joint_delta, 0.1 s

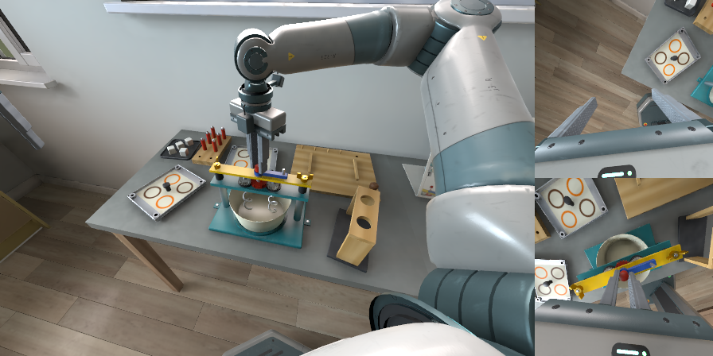R joints 116 38 -103 117 -70 85 -40, 512 -160 223, 0 0 -100, -90 -44 0, 21. L joints 118 43 -105 72 -72 101 -152, 677 388 312, 0 0 -100, 0 -100 0, 128. Torso joints 637. Base. Head -22 44. Camera 129 -30 567, 67 -27 -69, -37 -93 0

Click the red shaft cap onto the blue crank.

R488499485504488484501489 L499496500493500501496500 T498 B500500500 E501500
